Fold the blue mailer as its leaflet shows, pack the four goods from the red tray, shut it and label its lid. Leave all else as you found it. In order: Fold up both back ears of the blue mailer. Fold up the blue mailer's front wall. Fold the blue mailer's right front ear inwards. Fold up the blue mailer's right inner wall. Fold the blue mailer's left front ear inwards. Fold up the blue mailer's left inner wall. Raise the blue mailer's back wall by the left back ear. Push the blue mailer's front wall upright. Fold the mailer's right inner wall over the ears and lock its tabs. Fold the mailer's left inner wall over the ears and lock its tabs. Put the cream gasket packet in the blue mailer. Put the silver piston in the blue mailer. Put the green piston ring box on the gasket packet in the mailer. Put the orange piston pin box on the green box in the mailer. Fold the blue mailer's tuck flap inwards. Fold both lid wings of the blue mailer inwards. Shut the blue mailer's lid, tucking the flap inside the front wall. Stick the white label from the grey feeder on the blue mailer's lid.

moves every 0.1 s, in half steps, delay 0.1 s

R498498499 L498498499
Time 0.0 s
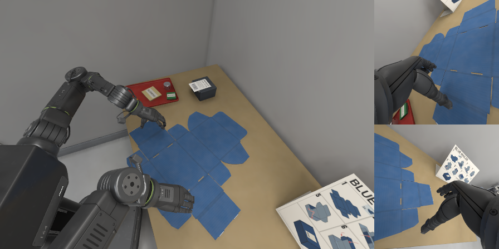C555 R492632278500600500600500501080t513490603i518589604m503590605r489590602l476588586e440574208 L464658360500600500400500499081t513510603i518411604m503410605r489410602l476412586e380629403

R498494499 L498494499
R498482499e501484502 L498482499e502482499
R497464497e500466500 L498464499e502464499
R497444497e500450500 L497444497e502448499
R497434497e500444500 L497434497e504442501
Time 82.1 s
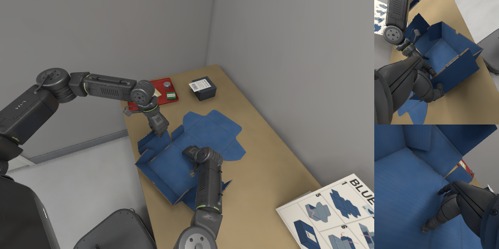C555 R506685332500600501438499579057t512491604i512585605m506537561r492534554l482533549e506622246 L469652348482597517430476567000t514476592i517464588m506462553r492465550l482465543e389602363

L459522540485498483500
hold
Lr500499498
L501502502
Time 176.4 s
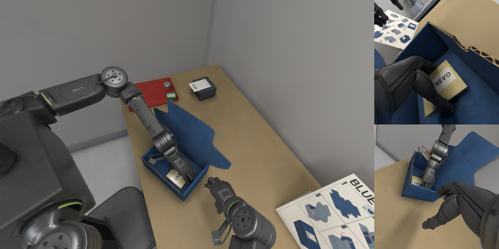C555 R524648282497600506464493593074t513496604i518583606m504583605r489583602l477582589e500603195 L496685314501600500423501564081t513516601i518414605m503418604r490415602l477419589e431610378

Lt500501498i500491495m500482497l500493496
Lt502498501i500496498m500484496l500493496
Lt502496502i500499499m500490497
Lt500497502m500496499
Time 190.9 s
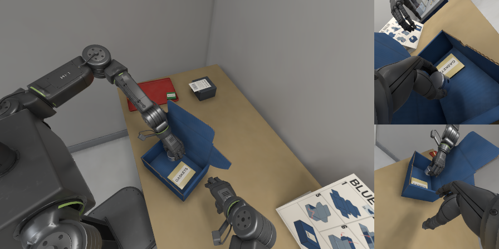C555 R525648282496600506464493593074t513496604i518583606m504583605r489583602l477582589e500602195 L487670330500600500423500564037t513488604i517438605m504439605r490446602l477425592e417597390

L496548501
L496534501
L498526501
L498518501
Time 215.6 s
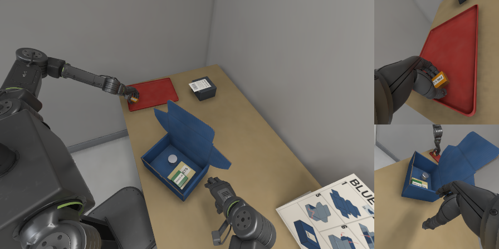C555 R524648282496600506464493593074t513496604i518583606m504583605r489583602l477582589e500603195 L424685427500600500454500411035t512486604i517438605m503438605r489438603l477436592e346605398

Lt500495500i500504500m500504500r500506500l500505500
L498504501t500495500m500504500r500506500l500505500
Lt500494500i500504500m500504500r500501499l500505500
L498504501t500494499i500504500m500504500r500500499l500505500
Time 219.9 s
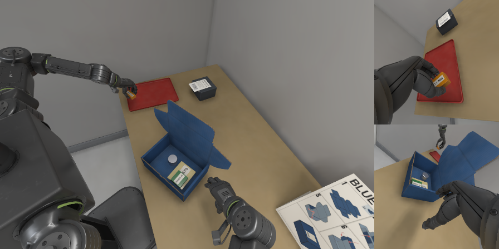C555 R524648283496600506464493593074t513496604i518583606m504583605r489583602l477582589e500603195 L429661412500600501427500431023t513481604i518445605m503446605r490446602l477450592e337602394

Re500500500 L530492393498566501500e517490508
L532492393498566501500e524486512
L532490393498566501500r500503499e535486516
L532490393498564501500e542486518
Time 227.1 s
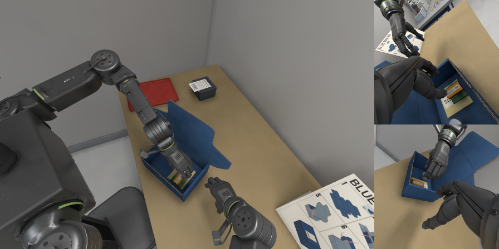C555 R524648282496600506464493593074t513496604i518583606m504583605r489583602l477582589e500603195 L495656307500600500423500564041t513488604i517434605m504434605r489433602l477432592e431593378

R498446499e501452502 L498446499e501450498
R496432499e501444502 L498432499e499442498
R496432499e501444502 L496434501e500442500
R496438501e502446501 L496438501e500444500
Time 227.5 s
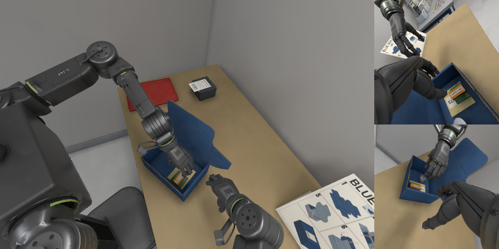C555 R525639282497600506464493593074t513496604i518583606m504583605r489583602l477582589e500596195 L495647307500600500423500564041t513488604i517434605m504434605r489433602l477432592e431586378

R496444501e502446501 L496444501e502448499
R498446501e502446501 L498446501e501448498
R498454501e502446501 L498454501e503452497
R498468501e502458501 L496468499e503464497
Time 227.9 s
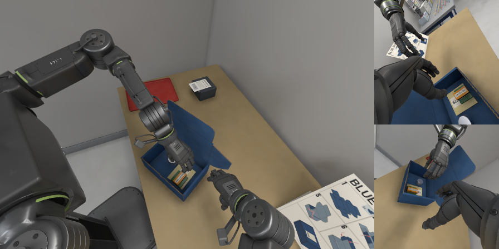C555 R525630282496600506464493593074t513496604i518583606m504583605r489583602l477582589e500587195 L495638307500600500423500564041t513488604i517434605m504434605r489433602l477432592e430577378

L496484499
hold
hold
hold
B497497502
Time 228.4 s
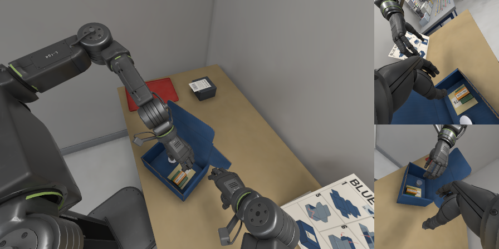C555 R525627282496600506464493593074t513496604i518583606m504583605r489583602l477582589e500582195 L495635307500600500423500564041t513488604i517434605m504434605r489433602l477432592e431572378

B491489505
R495498497 B482478510
B474467515
B467459518
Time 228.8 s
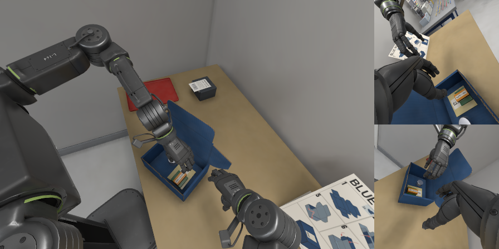C555 R524627280496600506463493592074t513496604i518583606m504583605r489583602l477582589e501582191 L494635304500600500422500563041t513488604i517434605m504434605r489433602l477432592e430572373

B462453521
B460450523
L499500502 B460449524
B461451522
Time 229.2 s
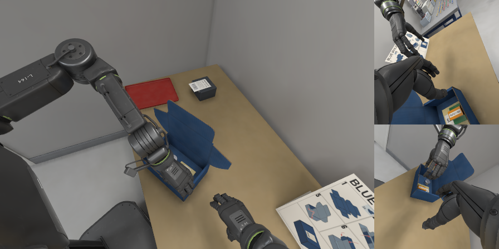C555 R526627262496600506457493590074t513496604i518583606m504583605r489583602l477582589e507582173 L494635284500600500419500558041t513488604i517434605m504434605r489433602l477432592e425572351

B464455520
B469461517
B476469514
B483480509
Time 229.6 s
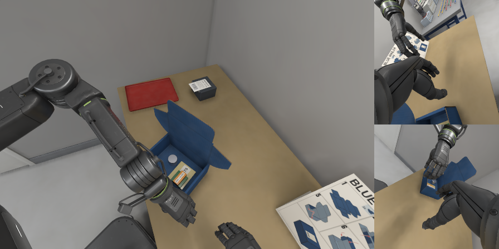C555 R528627246496600506452492587074t513496604i518583606m504583605r489583602l477582589e515582157 L495635266500600500415500553041t513488604i517434605m504434605r489433602l477432592e422572329

B492491504
hold
hold
hold
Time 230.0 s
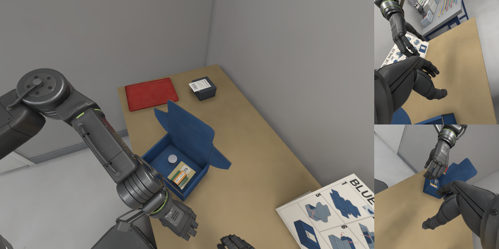C555 R528627241496600506451493587074t513496604i518583606m504583605r489583602l477582589e518582152 L495635261500600500414500552041t513488604i517434605m504434605r489433602l477432592e421572323

hold
hold
hold
hold
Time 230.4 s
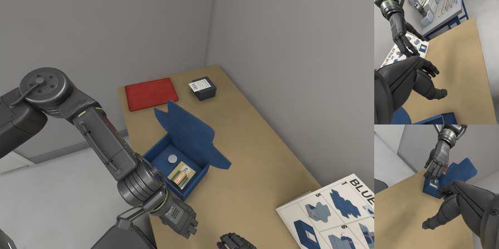C555 R529627242495600506451493587074t513496604i518583606m504583605r489583602l477582589e517582152 L495635261500600500414500552041t513488604i517434605m504434605r489433602l477432592e422572322

hold
Le501518502
L497498497e496560509
Le492600510
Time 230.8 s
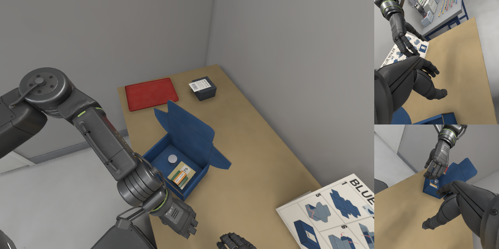C555 R528627242496600506451493587074t513496604i518583606m504583605r489583602l477582589e517582152 L495635262500600500415500552041t513488604i517434605m504434605r489433602l477432592e422572323

Le489620507
Le487632497
Le492628484
Le492628471
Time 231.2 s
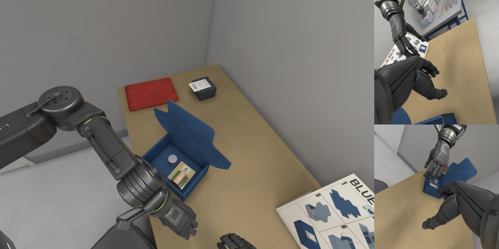C555 R528627242496600506451493587074t513496604i518583606m504583605r489583602l477582589e517582152 L495635261500600500415500552041t513488604i517434605m504434605r489433602l477432592e420589324

Le495624458
Le496594462
hold
hold
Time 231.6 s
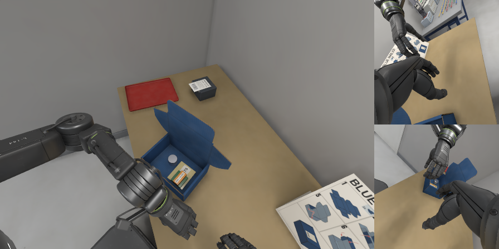C555 R529627242496600506451493587074t513496604i518583606m504583605r489583602l477582589e517582152 L495635261500600500414500552041t513488604i517434605m504434605r489433602l477432592e419609319

hold
hold
R483482546505516503500t500504500i500497500m500496500r500497500l500497501 L475498548486480493500t500497500i500503500m500503500r500503500l500502500e447498541
R470464592510532506500t500509500i500492500m500491500r500491500l500492503 L452498595470462489500t500496500i500502500m500501500r500505500l500504500e391514566
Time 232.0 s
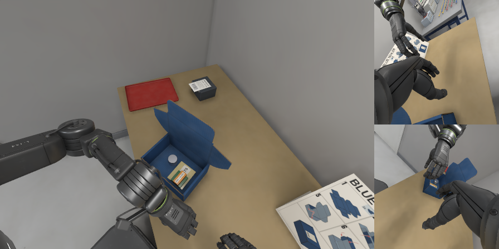C555 R529627242496600506451493587074t513496604i518583606m504583605r489583602l477582589e517582152 L495635261500600500414500552041t513488604i517434605m504434605r489433602l477432592e419612317

R458450633515546509500t500512500i500489500m500488500r500488500l500488502 L430498638459446484500t500486498i500507499m500503499l500504500e341534572
R452444649517550510500t500512500i500490500m500488500r500488500l500488501 L421500651452442483500t500497500i500503500m500503500e327550549
R452442649519552510500t500512500i500489500m500488500r500488500l500490500 L421500651452440483500t500491499i500505500e325550527
R453444646521552509500t500510500i500489500m500495500r500495500l499498499 L425502648453440485500t500504501i500499501m500500501
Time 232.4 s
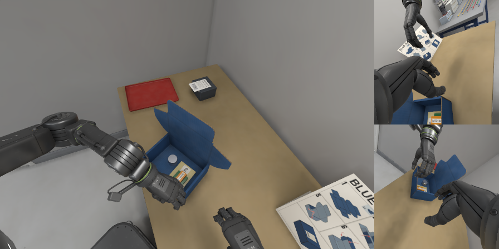C555 R524621260494599512470486594052t513507605i518572606m504571605r489572602l477569592e522581160 L487635279510598482405514528028t513479603i517439605m504437604r489438602l477436592e397616328

R453444645521552509500t500503500i500496500m500495500r500495500l500498500 L424502646455438485500m500501501
R451444647521552511500t500503500i500496500m500497500r500497500l500499500 L425502648455438485500
R450442649521552511500t500503499i500497499 L423502648454438483500
R448442650521554509500t501513497i500491498m500496499r500498500 L423504648454440483500
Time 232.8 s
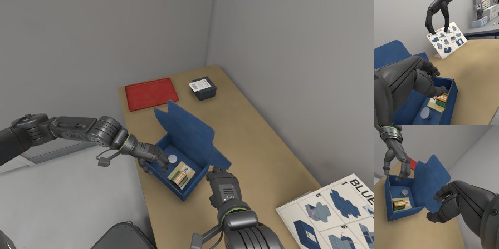C555 R517613284494597524500476597036t513515605i518564606m504564605r489564602l477565592e529579177 L476635302528589463404525489031t513482604i517438606m504438606r489438602l477436592e370621329

R447442648521554509500t500502500i500498500m500499500 L422504646454440483500
R447442646521554509500t500498500i500501500e492488667 L424504646454438483500
R449442646521554509500i500504501e476486671 L435502647452438483500
R450444643521554509500e460482672 L447502648452438483500
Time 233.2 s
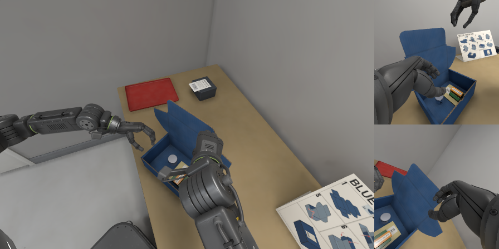C555 R509604309497594534529468590027t513521604i518560605m504561605r489562602l477564592e531577202 L464635327550574455417526451031t513482604i517438606m504439606r489438602l477436592e349619326

R454456632519548508500e450490658 L461502651454438483500
R461472613516540506500t500499501e446494634 L469502651454440483500
R476500581511526503500 L478500646457442484500
R488522549 L487500634459448486500
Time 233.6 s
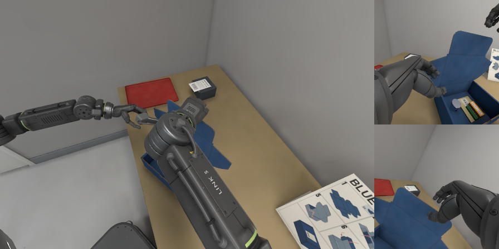C555 R502596331503590543554463576032t513517604i518562605m504562605r489562602l477564592e524575227 L457635352571557458442514420031t513482604i517438606m504439606r489438602l477436592e343618324

R499526521504506501500 L513498598473468491500
L538496558484492496500
L541496524496504499500
L529496507
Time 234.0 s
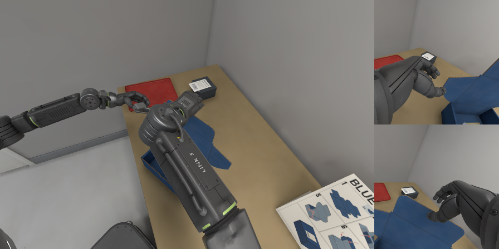C555 R500599338504589545559461571032t513517605i518562605m504562605r489562602l477564592e521577234 L458634371582544465460501408031t513482604i517438606m504439606r489438602l477436592e349620325

hold
hold
hold
hold
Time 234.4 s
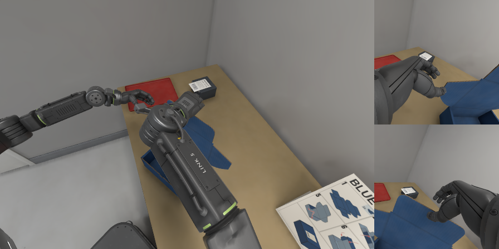C555 R500600338504589546559461571032t513517605i518562605m504562605r489562602l477564592e521577234 L461634372581544462458501409031t513482604i517438606m504439606r489438602l477436592e353621326

hold
hold
hold
L501498496
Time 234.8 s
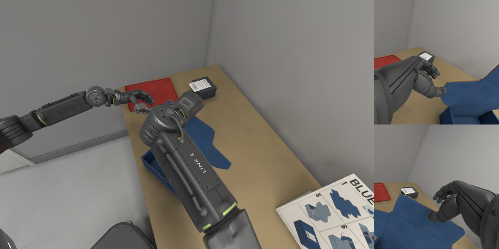C555 R501600338504589546559461571032t513517605i518562605m504562605r489562602l477564592e521577234 L461634372581544463458501409031t513482604i517438606m504439606r489438602l477436592e353621326

R501498496 L502496493
hold
R501498496
hold
hold
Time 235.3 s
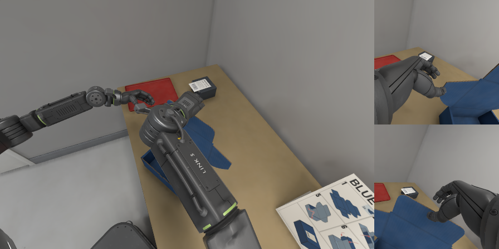C555 R501600338504589546559461571032t513517605i518562605m504562605r489562602l477564592e521577234 L462634371581545463458501409031t513482604i517438606m504439606r489438602l477436592e353621326

R501510498t500505500i500495500m500496500r500495500l500497500
R502522499t500506500m500495500l500496500
R502534501498500501500t500506500i500494500r500495500
R502538501t500505500i500494500m500495500r500495500l500496500
R504538501t500505500i500494500m500495500r500495500l500495500
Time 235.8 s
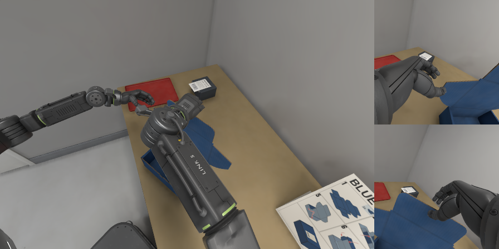C555 R501602338504589545559461571023t513522605i518557605m504557605r489558602l477560592e521579234 L462634371581544463458501409031t513482604i517438606m504439606r489438602l477436592e353621326

R504536501499500502500t500505500i500494500m500495500r500495500
R502526499t500505500i500494500m500495500r500494500l500495500
Rt500505500i500494500m500495500r500494500l500495500
Rt500505500i500494500m500495500r500494500l500494500
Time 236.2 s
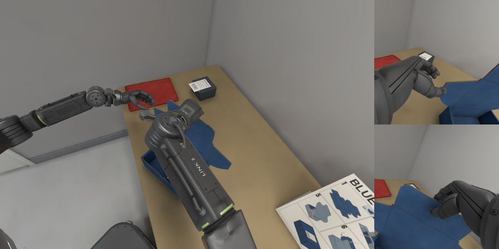C555 R501609339503590544559462571011t513527605i518550606m504552605r489552602l477555592e520582234 L462634371581544463458501409031t513482604i517438606m504439606r489438602l477436592e353621326

Rt500506500i500494500m500495500r500494500l500494500
R499500496t500506500i500495500m500495500r500494500l500494500
Rt500501499i500498499m500495500l500494500
Rt500509497i499493498m500499499r500494500l500492500
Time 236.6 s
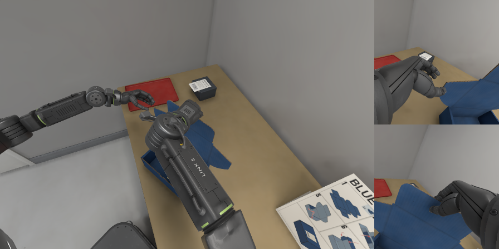C555 R501609339503590544559463571003t513531606i518546607m504546605r489544603l477548592e520583234 L462634371581544463458501409031t513482604i517438606m504439606r489438602l477436592e353621326

R501500498501500498500t502521491i498488495m500497497e501496498
R498502492512500491500t503531485i498483493m500495496r501495498l501496499e503504495 Le504502501
R493502487522500482500t504533483i498483492m500494497r502494497l502497499
R489504482533500475500t504532483
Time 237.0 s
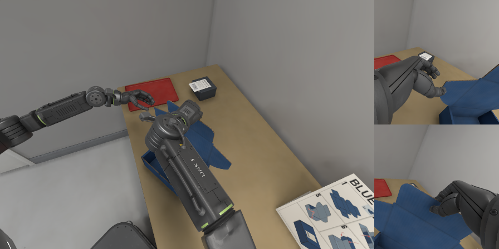C555 R501609339505589545558461571000t513532605i517543606m504543604r489541603l476542593e521582234 L462634371581544463458501409031t513482604i517438606m504439606r489438602l477436592e353621326

R486506479536500470500i498483492
R484508477539500469500t503531483m500496498l501498499
R481512476539500469500r500496498e501550487
R481516476539500469500e497550490
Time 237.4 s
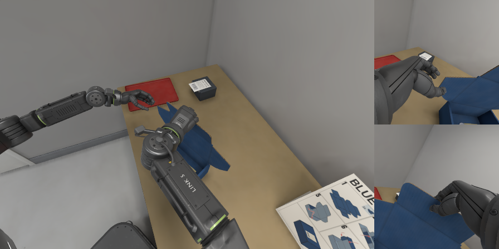C555 R500610337517578560551441563000t514532605i519544606m503542604r490540603l477541592e522588231 L462634371581544463458501409031t513482604i517438606m504439606r489438602l477436592e353621326

R481518476539500469500i497481491e496552491
R481524476541500469500e491566490
R481528476541500469500e484584488
R481536476541500469500e478600481
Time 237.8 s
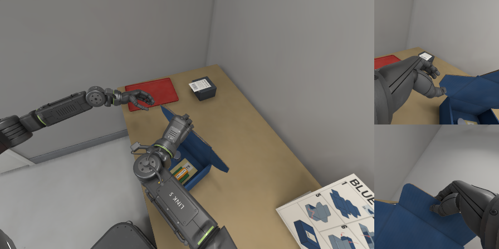C555 R497612334529560575539421548000t514533604i518545606m503542604r489539602l477540592e522596229 L462634371581544463458501409031t513482604i517438606m504439606r489438602l477436592e353621326

R483544475541500469500e469612475
R486554477539500469500e464608474
R491562480538500470500t502529485m501494497r502494497l500499500e459600478
R496564486536500472500e457586484
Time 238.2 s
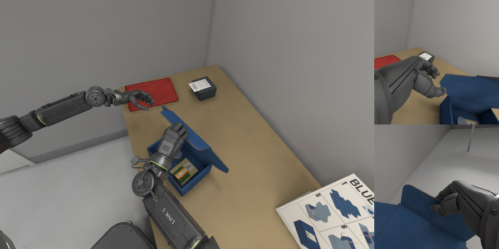C555 R494617330538536585523407529000t514534604i517545606m503543604r488541603l477541592e518612226 L461634371581544463458501409031t513482604i517438606m504439606r489438602l477436592e353621326

R502566493537500474500e453578494
R506564500535500474500e449568503
R509564504535500474500t503530484i499484492r503491496l499498499e445560512
R513560509531500475500e443552521 L501498498
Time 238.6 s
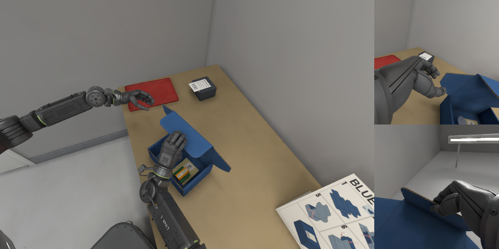C555 R493626329542512590507401510000t512532605i517542605m503543604r488543604l477542592e511625224 L462634371581544463458501409031t513482604i517438606m504439606r489438602l477436592e353621326

R514558513526498479500i499486493m501494497r503489495e443544527
R511546512517498487500
hold
Rt505531484i498483492r501490495l501494498
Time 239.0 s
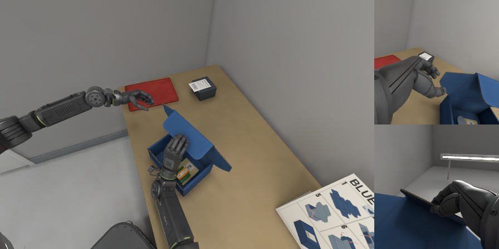C555 R495632331543489590491401492000t511533605i518543606m504546605r489547605l476545593e502632228 L462634371581544463458501409031t513482604i517438606m504439606r489438602l477436592e353621326

R502514501494496510500e495514487
R494496493482496519500e506518459
R487472483470496528500r501490496l501494498e516522436
R484452477463496534500
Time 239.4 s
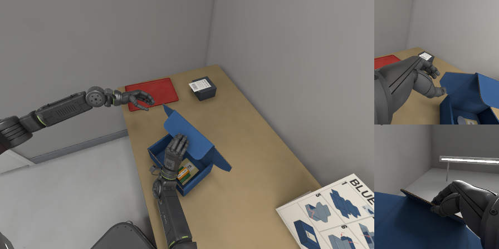C555 R495632331543489590491401492000t511533604i518544606m504547605r489548604l476546593e501633227 L462634371581544463458501409031t513482604i517438606m504439606r489438602l477436592e354621326

R484440477462496537500
R489434482462498537500
R493434487463498534500
R495450489473498524500t505531483i498482491m499495497r502495498
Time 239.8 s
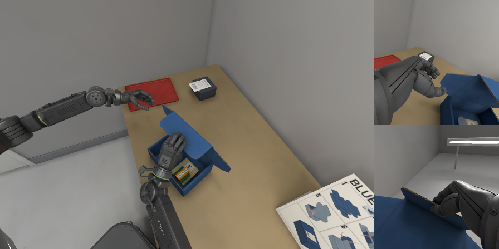C555 R493625329542516589510401513000t512533605i518543606m504544605r488544603l476543592e505635218 L462634372581544463458501409031t513482604i517438606m504439606r489438602l477436592e353621326

hold
hold
hold
Rt503529484i498480490r500497499l500499500
